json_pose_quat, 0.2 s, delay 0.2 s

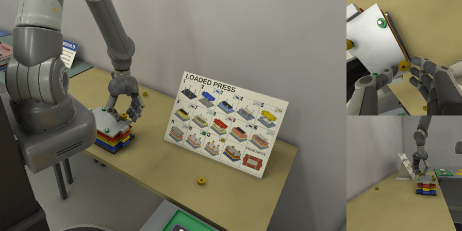R 393 119 118, -1 -5 -100, 96 -27 1, 32, tips 0 -29 175, 30 27 178, 0 26 178, -30 26 178. Base. Camera -145 -646 794, 60 55 -58, 71 -70 7
{"arm": {"position": [0.393, 0.119, 0.118], "rotation": [0.018, 0.796, 0.605, -0.019], "gripper": 0.032, "thumb": [0.000, -0.029, 0.175], "index": [0.030, 0.027, 0.178], "middle": [0.000, 0.026, 0.178], "ring": [-0.030, 0.026, 0.178]}, "base": [0.000, 0.000, 0.000]}

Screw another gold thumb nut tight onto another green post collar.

{"arm": {"position": [0.403, 0.122, 0.118], "rotation": [0.022, 0.476, 0.879, -0.012], "middle": [0.000, 0.026, 0.179]}}
